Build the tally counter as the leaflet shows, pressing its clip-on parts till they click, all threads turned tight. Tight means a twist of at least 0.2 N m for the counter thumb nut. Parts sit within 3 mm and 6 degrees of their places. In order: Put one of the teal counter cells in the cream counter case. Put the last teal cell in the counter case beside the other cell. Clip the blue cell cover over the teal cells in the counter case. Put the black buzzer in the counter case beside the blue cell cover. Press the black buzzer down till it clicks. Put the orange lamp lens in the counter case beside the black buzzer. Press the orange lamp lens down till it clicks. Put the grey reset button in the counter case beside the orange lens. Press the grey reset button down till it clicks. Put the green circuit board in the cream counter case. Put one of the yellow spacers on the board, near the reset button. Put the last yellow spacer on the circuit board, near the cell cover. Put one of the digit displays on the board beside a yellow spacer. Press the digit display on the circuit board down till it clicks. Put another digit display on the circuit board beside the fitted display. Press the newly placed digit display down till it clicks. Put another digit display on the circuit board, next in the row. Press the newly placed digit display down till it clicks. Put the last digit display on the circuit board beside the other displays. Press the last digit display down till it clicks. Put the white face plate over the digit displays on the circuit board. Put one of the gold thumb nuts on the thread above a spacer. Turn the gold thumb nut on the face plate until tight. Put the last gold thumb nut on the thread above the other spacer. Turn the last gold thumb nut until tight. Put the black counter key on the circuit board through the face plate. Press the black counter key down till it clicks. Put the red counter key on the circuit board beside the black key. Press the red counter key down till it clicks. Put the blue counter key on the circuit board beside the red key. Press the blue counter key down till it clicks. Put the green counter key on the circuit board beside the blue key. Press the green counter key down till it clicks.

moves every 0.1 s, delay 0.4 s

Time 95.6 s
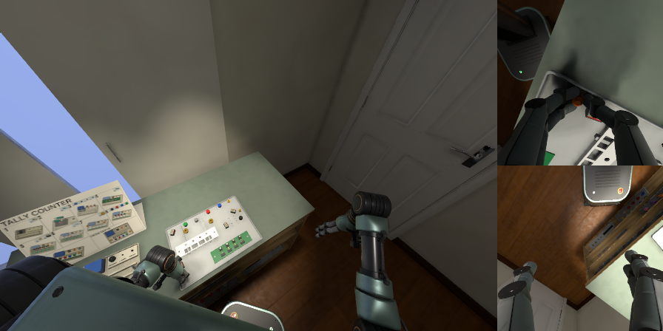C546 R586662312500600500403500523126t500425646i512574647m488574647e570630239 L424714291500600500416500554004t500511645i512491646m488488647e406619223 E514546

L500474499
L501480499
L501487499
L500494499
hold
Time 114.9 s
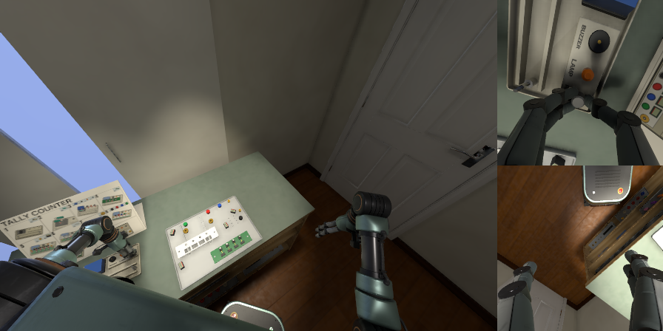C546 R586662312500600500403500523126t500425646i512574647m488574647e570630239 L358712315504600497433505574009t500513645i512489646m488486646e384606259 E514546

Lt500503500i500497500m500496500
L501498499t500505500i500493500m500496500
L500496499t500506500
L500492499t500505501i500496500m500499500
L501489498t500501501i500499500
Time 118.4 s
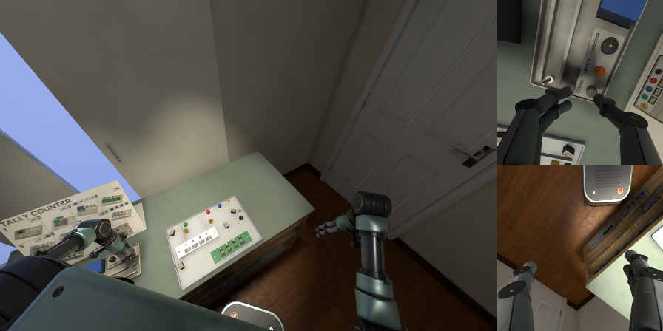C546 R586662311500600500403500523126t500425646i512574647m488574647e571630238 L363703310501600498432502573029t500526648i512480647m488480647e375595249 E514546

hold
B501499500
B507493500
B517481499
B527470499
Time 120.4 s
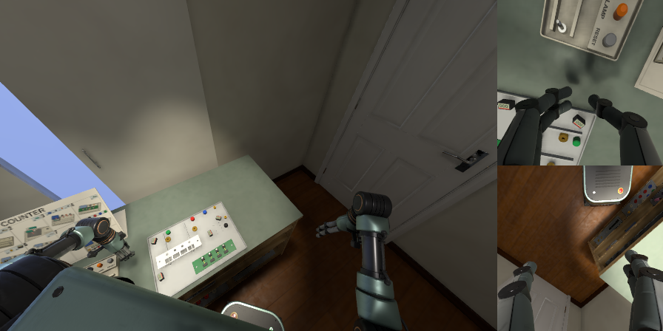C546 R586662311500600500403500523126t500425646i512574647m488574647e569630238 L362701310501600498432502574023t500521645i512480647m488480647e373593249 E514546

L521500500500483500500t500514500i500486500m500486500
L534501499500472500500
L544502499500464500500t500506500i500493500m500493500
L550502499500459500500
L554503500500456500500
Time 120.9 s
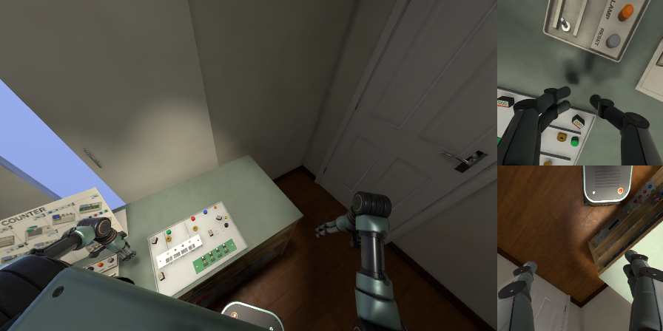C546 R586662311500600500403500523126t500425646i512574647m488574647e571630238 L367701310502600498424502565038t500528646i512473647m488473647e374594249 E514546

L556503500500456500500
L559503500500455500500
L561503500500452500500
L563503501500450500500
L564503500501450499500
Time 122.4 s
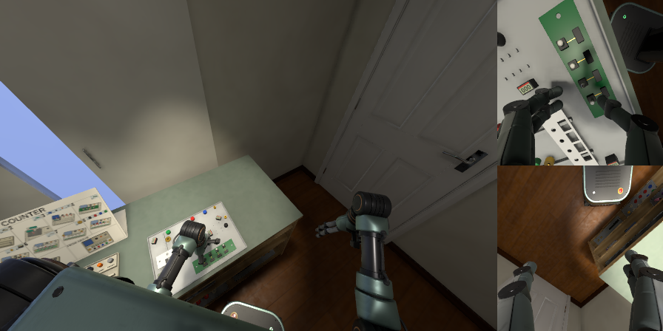C546 R586662311500600500403500523126t500425646i512574647m488574647e570630238 L454707312499600502519503402050t500534646i512467647m488467647e436632235 E514546

hold
L501499499
hold
hold
hold
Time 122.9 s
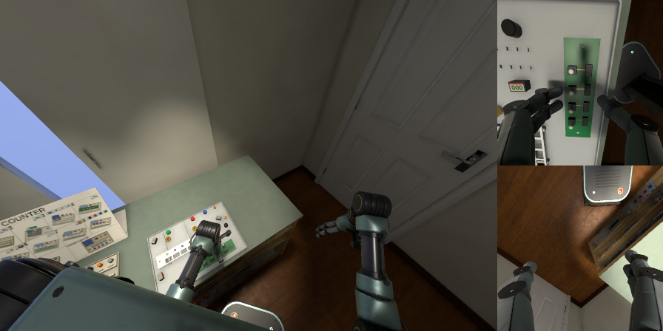C546 R586662311500600500403500523126t500425646i512574647m488574647e570630238 L462708312498600502552502415050t500534646i512467647m488467647e445632235 E514546

hold
hold
L499500499
hold
L499500499
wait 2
L500503501501499499500
L501507502
L501511502
L500512501
L499511500
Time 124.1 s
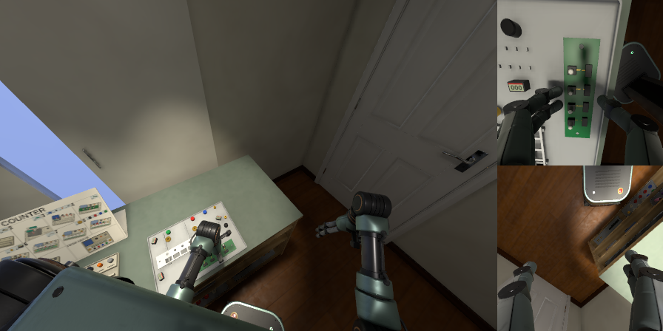C546 R586662311500600500403500523126t500425646i512574647m488574647e570630238 L462709312499600502552502415050t500534646i512467647m488467647e445632236 E514546

L499507499t500496500i500504500m500504500
L500504499t500495500i500505500m500505500
Lt500495500i500505500m500505500
L500500499t500495500i500505500m500505500
Lt500495500i500505500m500505500
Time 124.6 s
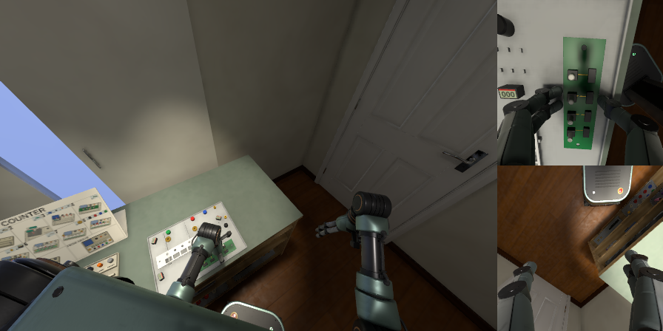C546 R586662311500600500403500523126t500425646i512574647m488574647e570630238 L463714313499600502553503415049t500533646i512467647m488467647e445632237 E514546

Lt500495500i500501500m500500499
Lt500497499i500502499m500502499
Lt500491497i500507498m500507498
Lt500486495i500513496m500513497
L499496499t500485495i500513497
L499492499
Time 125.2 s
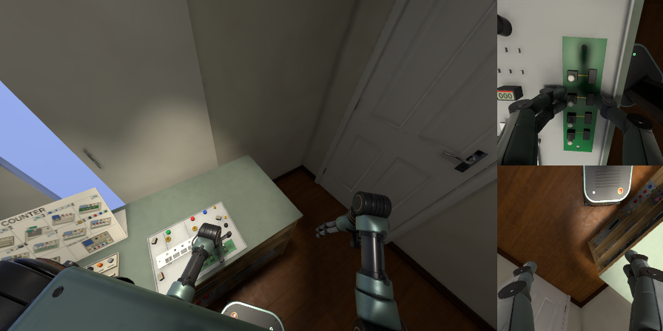C546 R586662311500600500403500523126t500425646i512574647m488574647e570630238 L463715313499600503553503415038t500527646i512471647m488472646e445632238 E514546

L500484499t500484495m500512497
L500478499i500510498
L500474499
L500474499
L500480499t500484495i500505499m500514497
L499487500
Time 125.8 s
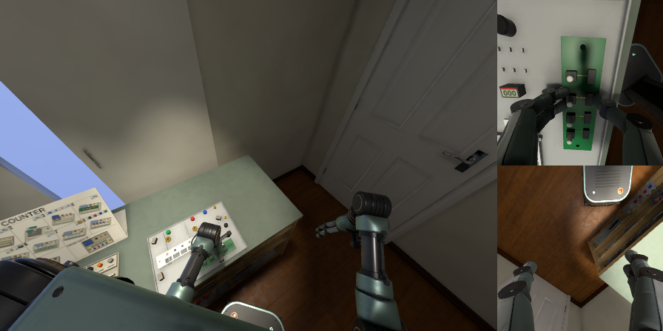C546 R586662311500600500403500523126t500425646i512574647m488574647e570630238 L463711313499600503553503415034t500526645i512477646m488474646e445632236 E514546

L499494500
hold
L500499499
Lm500516496
hold
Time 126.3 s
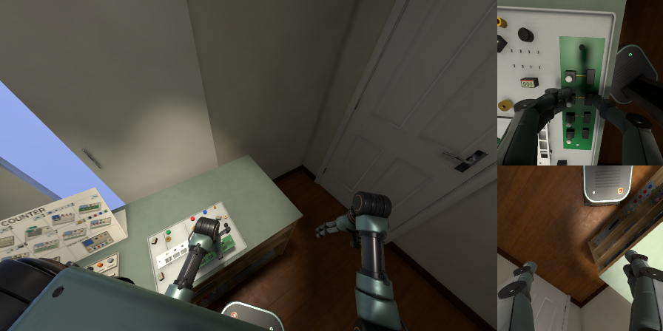C546 R586662311500600500403500523126t500425646i512574647m488574647e570630238 L462701313499600503553503415032t500525645i512480645m488473647e445632235 E514546

hold
B498503500
B492510501
B486517502
B485517502
B491510501
hold
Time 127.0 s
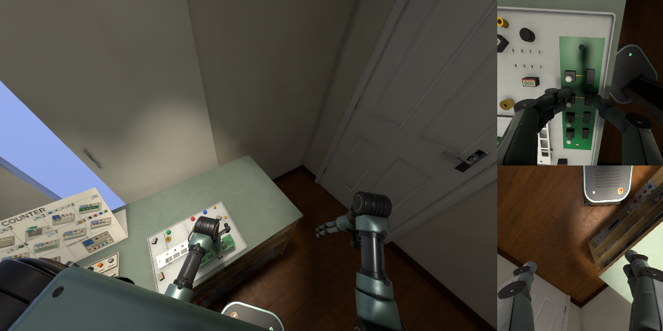C546 R585662311499600500403499523126t500425646i512574647m488574647e568630238 L462701313499600502553503415032t500525645i512480646m488473647e444632234 E514546

hold
hold
hold
hold
hold
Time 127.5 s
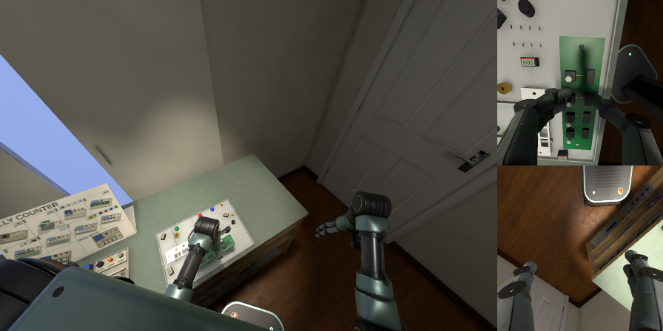C546 R587661312500600500403500523126t500425646i512574647m488574647e572630239 L463701314500600503553503415032t500525645i512480646m488473647e447632236 E514546

hold
hold
hold
L500499500500499500500
L492499497500494500500
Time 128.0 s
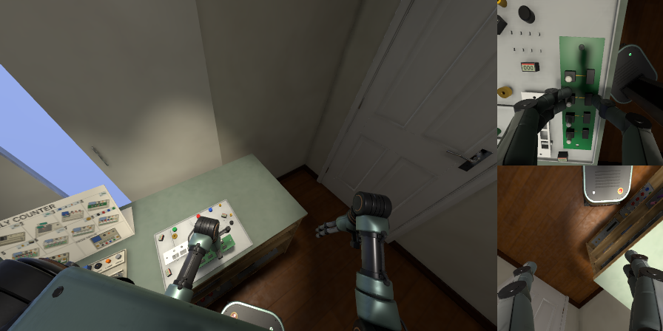C546 R586662311500600500403500523126t500425646i512574647m488574647e571630238 L463701313499600503553503415032t500525645i512480646m488473647e446632235 E514546

L481499493500487500500
L465500489500476500500
L452500487500468500500
L443500484500463500500
L441500484500462500500
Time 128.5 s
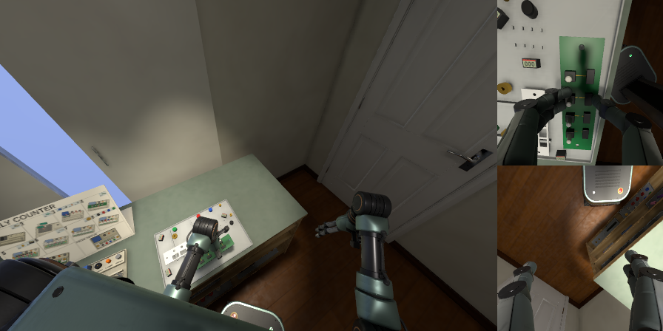C546 R586662311500600500403500523126t500425646i512574647m488574647e569630238 L459701312499600502560502420032t500525645i512480646m488473647e441632233 E514546

L440501483499462501500
L440500483499462501500
L440500483500461500500
L440500483500462500500
L441500483500462500500
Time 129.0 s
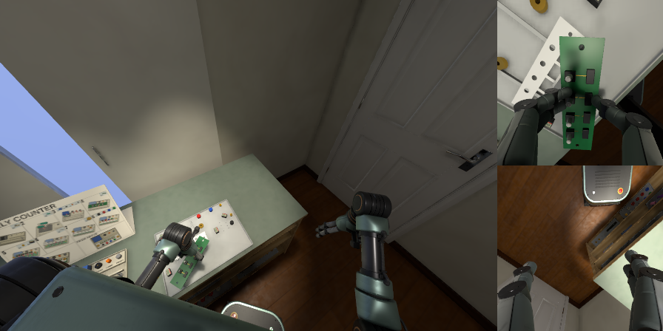C546 R586662311500600500403500523126t500425646i512574647m488574647e570630238 L432701305498600501595503470032t500525645i512480646m488473647e410624230 E514546

L439500483500461500500
L440499484500461500500
L441499484499462500500
L442500483499463500500
L440500482500462501500
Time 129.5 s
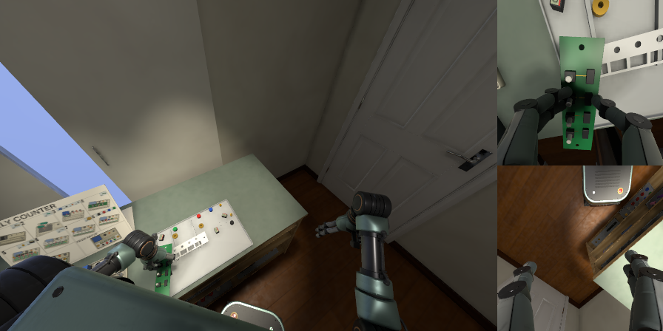C546 R586662312500600500403500523126t500425646i512574647m488574647e570630238 L401702296498600499593502538032t500525645i512480646m488473647e380600234 E514546

L440499483500462501500
L441499483500462500500
L442500483500463500500
L442500483500462500500
L448499484500462500500
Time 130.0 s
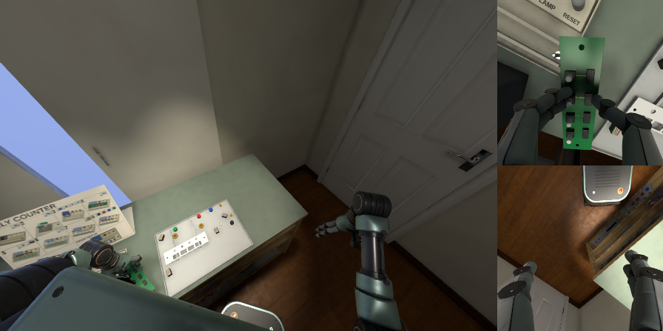C546 R586662312500600500403500523126t500425646i512574647m488574647e570630238 L370702288499600497548503588032t500525645i512480646m488473647e368580243 E514546

L456499486500464500500
L465499489500468500500
L473500491500474500500
L483499494500482500500
L491499496501489500500
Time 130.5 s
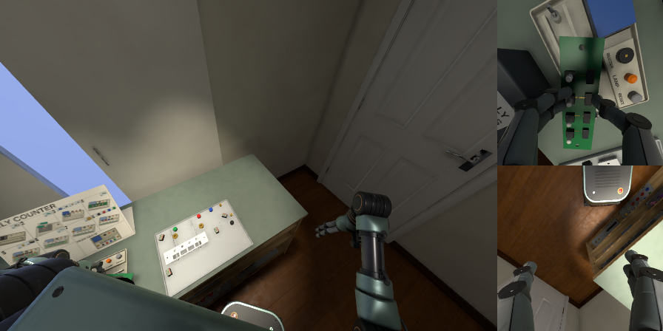C546 R586662312500600500403500523126t500425646i512574647m488574647e571630238 L342703280502600497483503599032t500525645i512480646m488473647e368580243 E514546

L496498498
hold
hold
hold
hold
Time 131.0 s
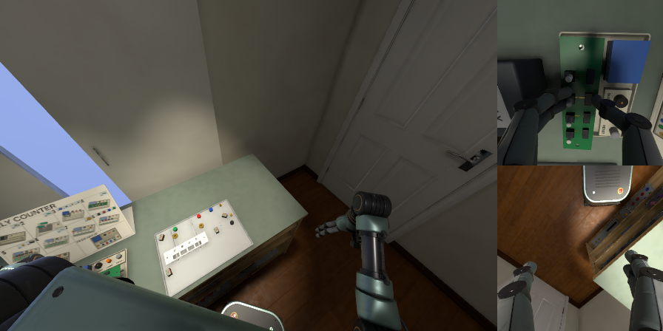C546 R586662312500600500403500523126t500425646i512574647m488574647e571630238 L333703278503600499455503589032t500525645i512480646m488473647e370585243 E514546

hold
hold
Li500503499m500517495
L501498499
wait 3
L501499498500499500500
L501500497
L501501497
L501502499
L501502499
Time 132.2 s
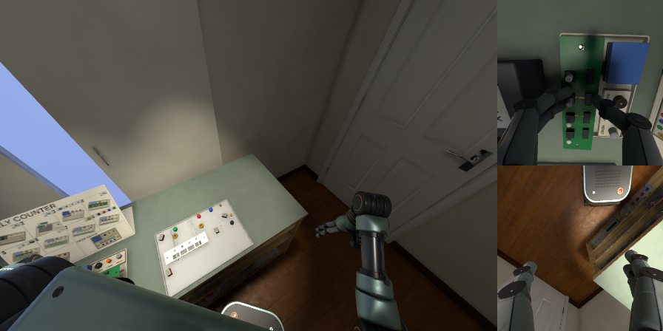C546 R586662312500600500403500523126t500425646i512574647m488574647e571630238 L333703278503600499455503589032t500525645i512480645m488473646e370584243 E514546

L501502499
L500502499
L500502499
hold
hold
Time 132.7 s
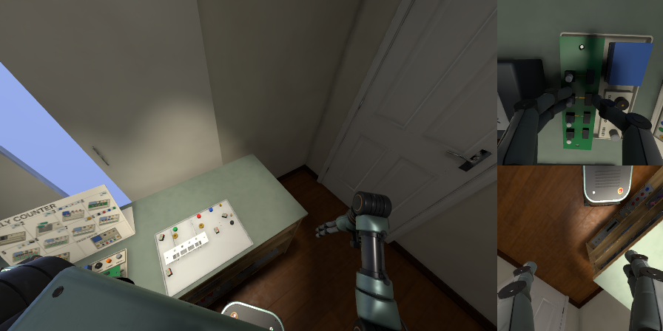C546 R586662312500600500403500523126t500425646i512574647m488574647e571630238 L333704277503600499455503589032t500525645i512480645m488473646e371586243 E514546

hold
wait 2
L501501499
L501503499
L501503499
L501503499500500500500
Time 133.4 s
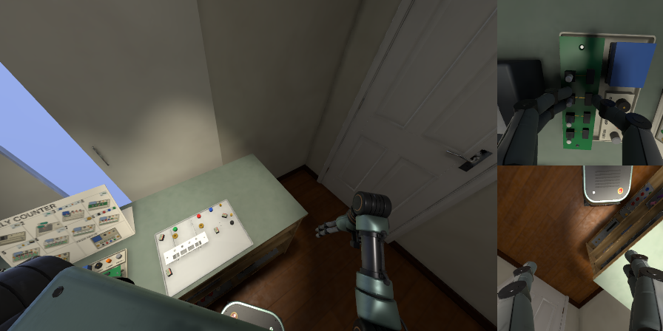C546 R586662312500600500403500523126t500425646i512574647m488574647e571630238 L333705277503600499455503589032t500525645i512480645m488473646e371588243 E514546

L500502499
L500502499
L501502499
L501502498
hold
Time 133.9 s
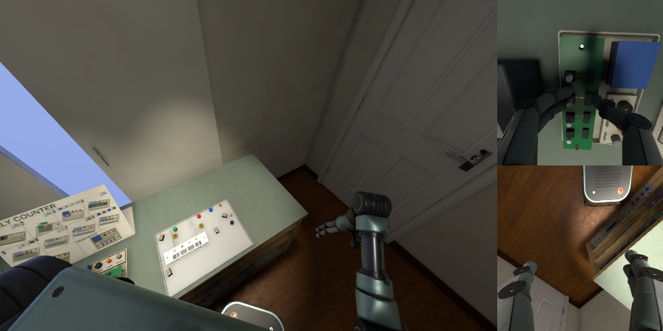C546 R586662312500600500403500523126t500425646i512574647m488574647e571630238 L333707277503600498454503589032t500525645i512480645m488473646e373591243 E514546

L501499499
hold
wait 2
L501502499
L501505499
L501506499
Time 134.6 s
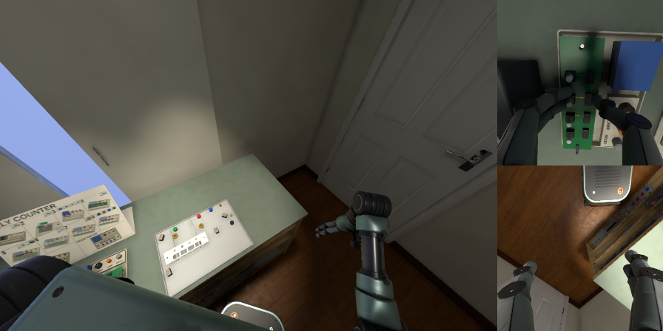C546 R586662312500600500403500523126t500425646i512574647m488574647e571630238 L333709277503600499455503589032t500525645i512480645m488473646e374592243 E514546

L501504499t500489497i500502500m500513497
Lt500496499i500501500m500504499
Lt500501500i500499500m500499500
Lt500502500i500498500m500498500
Lt500503500i500496500m500497500
Lt500505500i500495500m500496500
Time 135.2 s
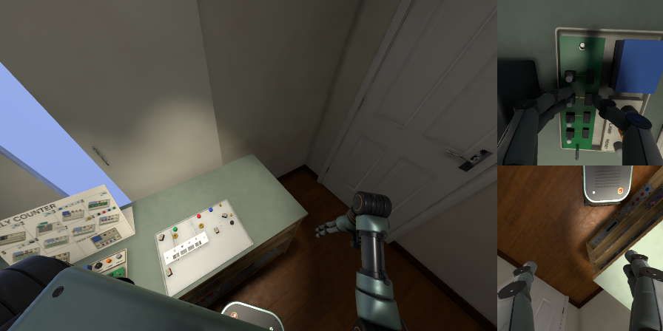C546 R586662312500600500403500523126t500425646i512574647m488574647e571630238 L333711277503600499454503589032t500526645i512480646m488473646e376596245 E514546

Lt500507500i500486501m500494500
Lt500507500i500484501m500497500
Lt500504500i500485501
Lt500501500i500494500
Li500501500
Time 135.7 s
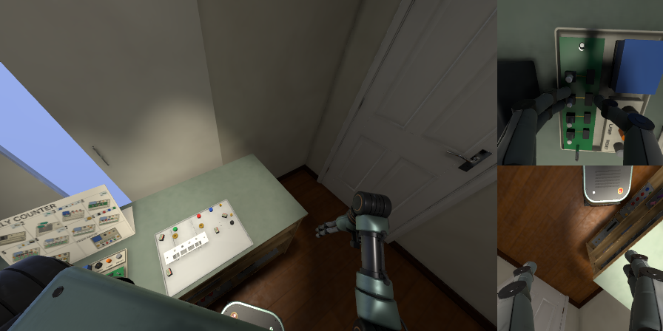C546 R586662312500600500403500523126t500425646i512574647m488574647e571630238 L333711277503600499455503589042t500531645i512476645m488468647e376596245 E514546

hold
Li500503500
hold
hold
hold
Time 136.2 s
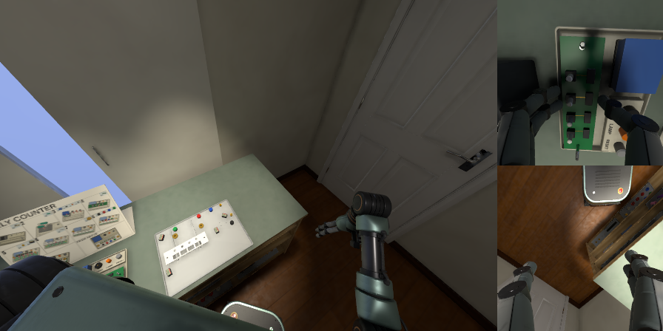C546 R586662312500600500403500523126t500425646i512574647m488574647e571630238 L333711277503600499454503589052t500535645i512465646m488466647e376596245 E514546

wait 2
L500498499
L500496499
L500493499
L501488499501500500500
L500484499
L501481499
L501480499
L501485499
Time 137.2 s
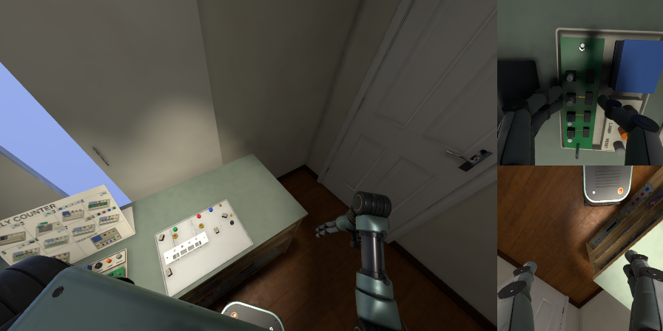C546 R586662312500600500403500523126t500425646i512574647m488574647e571630238 L333710277503600499454503589051t500535645i512466646m488466647e374593243 E514546

L501491499
hold
hold
hold
hold
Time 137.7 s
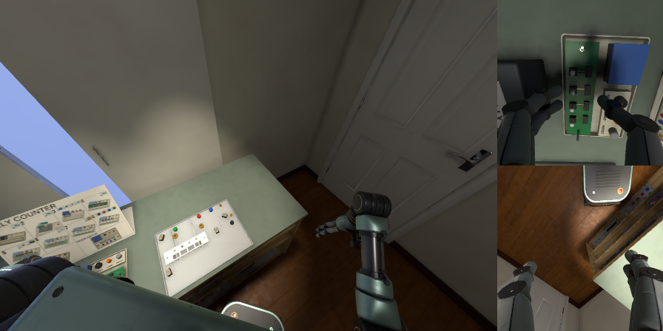C546 R586662312500600500403500523126t500425646i512574647m488574647e571630238 L333702277503600499454502589051t500534645i512466646m488466647e369583243 E514546

hold
B503497500
B512489500
B524477500
B533468499
B537464499
B536465499
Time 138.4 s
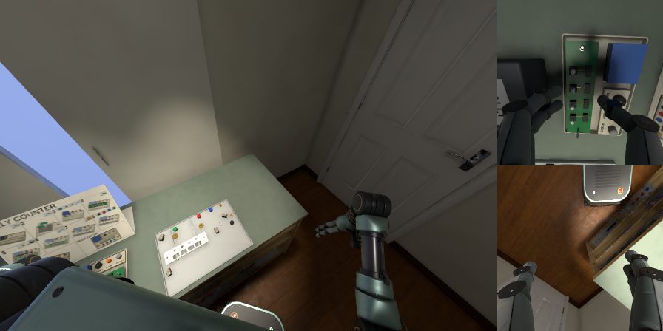C546 R587661312500600500403500523126t500425646i512574647m488574647e573630240 L333702277504600499454502589051t500534645i512466646m488466647e371582244 E514546

B529472499
B518483499
hold
hold
hold
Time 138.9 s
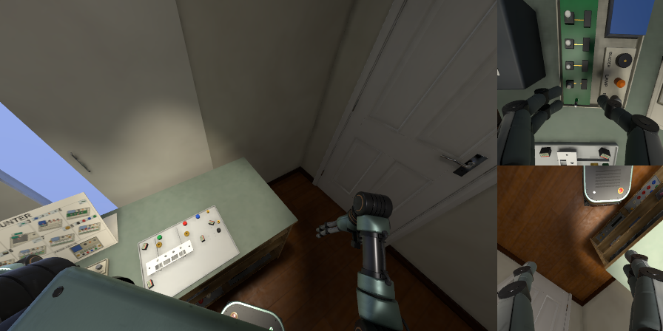C546 R586663311499600500403499523126t500425646i512574647m488574647e570630238 L332700276503600499455502589051t500534645i512466646m488466647e368581243 E514546

hold
hold
hold
hold
hold
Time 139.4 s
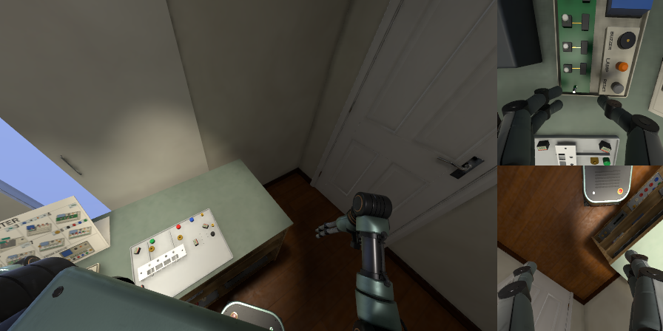C546 R587661312500600500403500523126t500425646i512574647m488574647e572630239 L334702277504600499454502589051t500534645i512466646m488466647e370582244 E514546

hold
hold
L503499507500502500500t500497500i500503500m500503500
L508498518500504500500t500489500i500511500m500512500
L514498534500507500500t500488500i500512500m500512500
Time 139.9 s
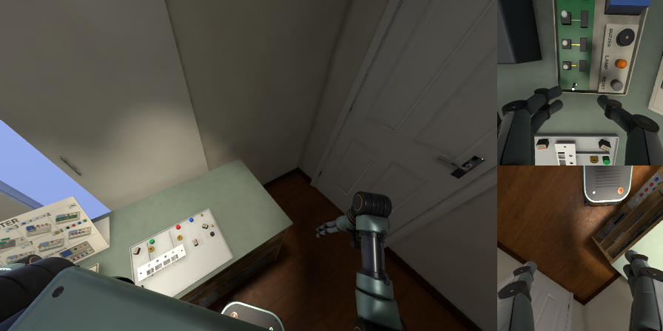C546 R586662311500600500403500523126t500425646i512574647m488574647e570630238 L333701277503600499454502589051t500534645i512466646m488466647e368582243 E514546

L518498546500510501500t500488500i500512500m500512500
L521499554500512501500t500499500i500501500m500501500
L522499555500512501500t500494498i500505499m500505499
L524499555501512500500t500498500i500502500m500501500
L527498556501512500500t500493499i500505499m500506499
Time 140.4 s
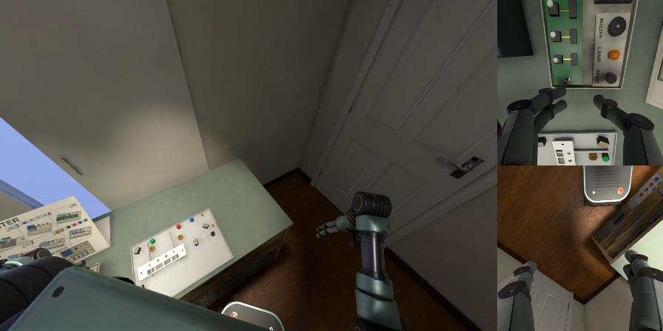C546 R586662312500600500403500523126t500425646i512574647m488574647e571630239 L336701287503600499461502592031t500524645i512476646m488476647e370586247 E514546

L529499554501512501500t500490497i500508498m500509498
L532498553500512501500t500501500i500500501m500501500
L535499550500511501500t500497499i500504499m500503499
L538498549501511500500t500504502i500499501m500498501
L542499545501512500500t500498500i500502500m500502500
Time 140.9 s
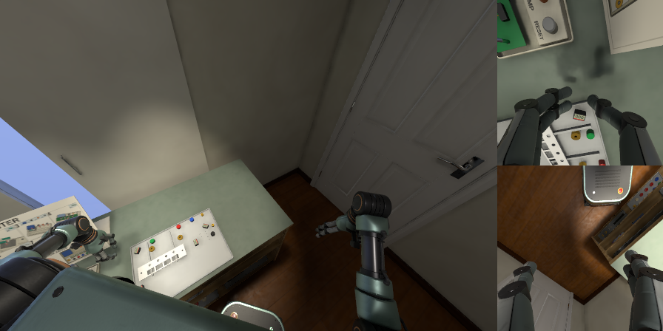C546 R586662312500600500403500523126t500425646i512574647m488574647e571630238 L348701316503600499482502598018t500517644i512481646m488482646e380600260 E514546

L545498542501512501500t500493498i500505499m500506499
L549499537500512501500t500502501i500499501m500498501
L553498533501512501500
L556498525501512500500
L558498518501511500500
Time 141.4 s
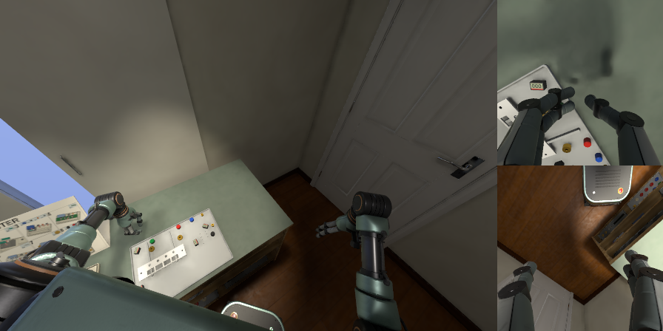C546 R586662311500600500403500523126t500425646i512574647m488574647e570630238 L367701341502600499503501600013t500515644i512485646m488486646e394609276 E514546

L560499513500511500500
L562499511500512500500
L561499508501512500500
L561500508501512500500
L556503507501512500500
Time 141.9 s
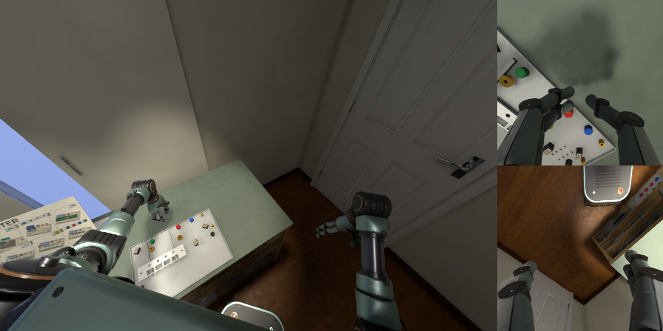C546 R586662311500600500403500523126t500425646i512574647m488574647e570630238 L395701356501600499524501597016t500517645i512484647m488483647e409616282 E514546

L547506506500512500500
L533512503500510500500
L522514503500508500500
L511513500500505500500
L505508500501503500500
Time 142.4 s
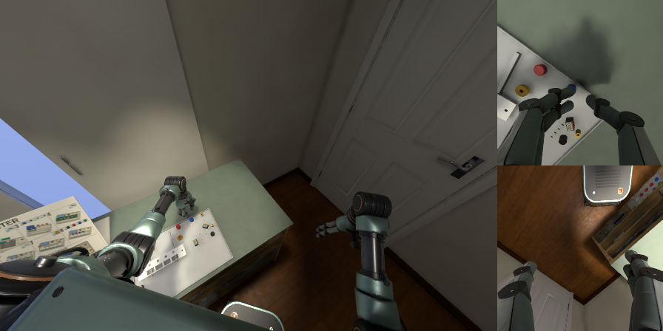C546 R586662311500600500403500523126t500425646i512574647m488574647e570630238 L423702361500600500542500591017t500517645i512483647m488483647e422621284 E514546

R500499499
L500500499
hold
hold
hold
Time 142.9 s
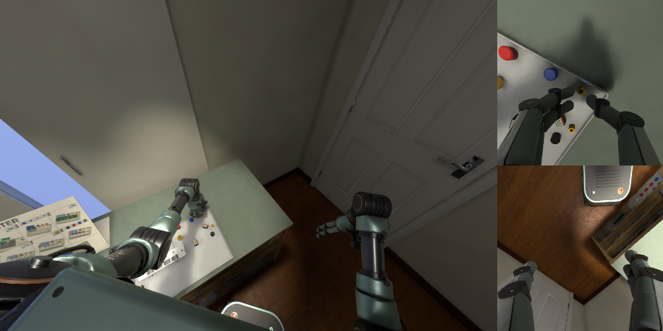C546 R586662311500600500403500523126t500425646i512574647m488574647e570630238 L433708362500600500553500584017t500517645i512483647m488483647e431621287 E514546

L499503500
L498507500
L499511500
L500512500
L501510499
L501506499t500496500i500505500m500504500
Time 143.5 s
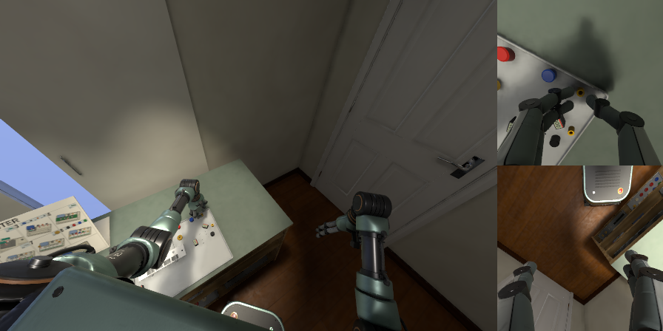C546 R586662311500600500403500523126t500425646i512574647m488574647e570630238 L433710362500600500553500585017t500517645i512483647m488483647e431620289 E514546

L500503498m500505500
L500501499t500496500i500506500m500505500
Lt500496500i500505500m500505500
Lt500496500i500505500m500505500
Lt500496500i500505500m500505500
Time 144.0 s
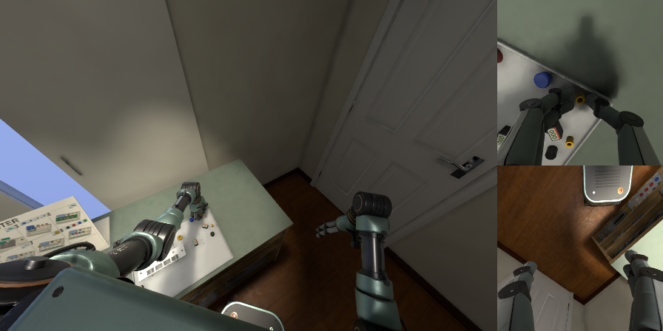C546 R586662311500600500403500523126t500425646i512574647m488574647e570630238 L433715362500600500553500585011t500515645i512486647m488486647e433618292 E514546

Lt500501500i500506500m500501500
Lt500497499i500502499m500503499
Lt500493497i500503498m500505498
L500497498t500490496i500504497m500507497
L500492498
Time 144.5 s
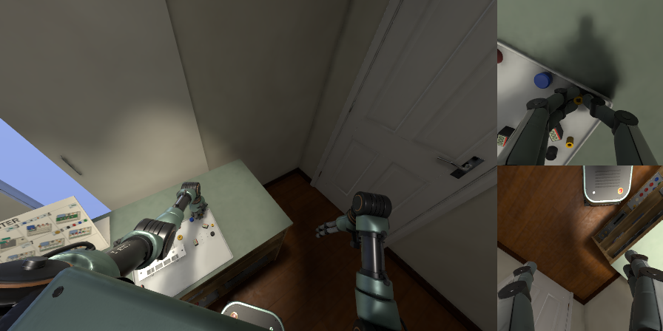C546 R586662311500600500403500523126t500425646i512574647m488574647e570630238 L433715363500600500553500585004t500512646i512492647m488490647e433618293 E514546

L500484499i500505498m500508497
L500478499i500503499
L500473498i500502500m500509496
L500473498
L500479499
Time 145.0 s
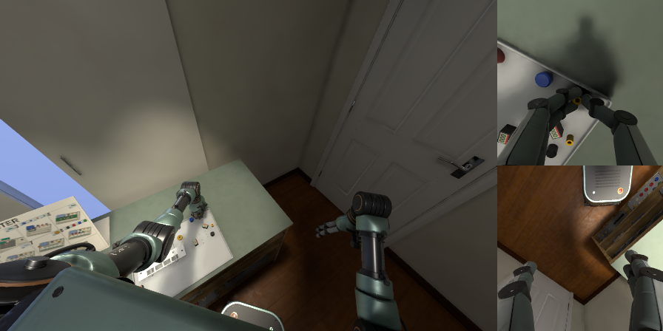C546 R586662311500600500403500523126t500425646i512574647m488574647e570630238 L433713362500600500553500585000t500509645i512495645m488490647e433619291 E514546

L500488499
L500494499
hold
hold
hold
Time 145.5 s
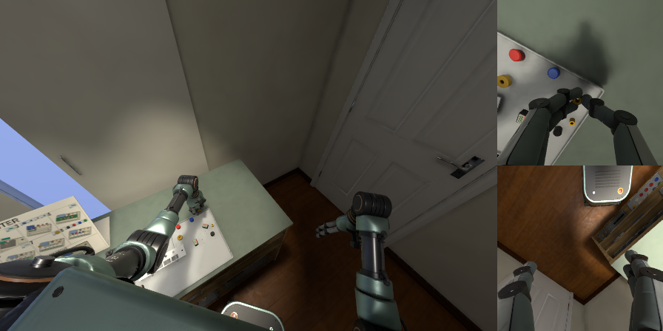C546 R586662311500600500403500523126t500425646i512574647m488574647e570630238 L433702363500600500553500585000t500509645i512495646m488490647e429622285 E514546

hold
L492499496500499500500
L482499492500497500500
L465499484499493500500
L454499479500491500500t500493497i500500499m500510496
L444499473500490500500
L444499472500491500500
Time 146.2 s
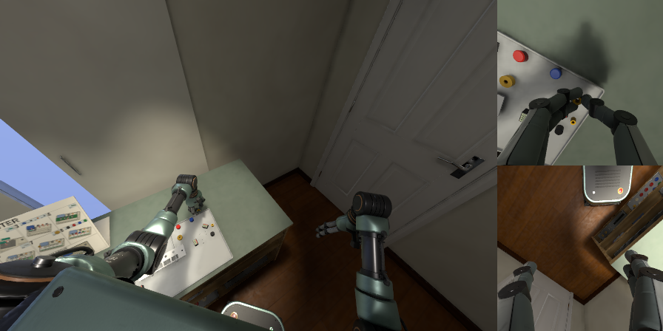C546 R586662311500600500403500523126t500425646i512574647m488574647e570630238 L429701361500600500552500586000t500509645i512496646m488490647e426622284 E514546

L444499471499491500500
L444499470499490500500
L444499468499490500500
L445498466500490501500t500494497i500499501m500509496
L448498464500490501500t500495498i500498502m500508497
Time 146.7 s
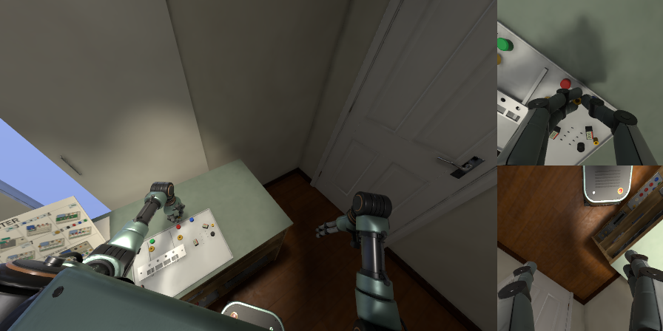C546 R586662311500600500403500523126t500425646i512574647m488574647e570630238 L406701350500600500539500592000t500509645i512495645m488490647e410620275 E514546

L449499462500490500500
L450499459499490500500
L452498458499491500500
L456498455500491500500
L458499452500490500500
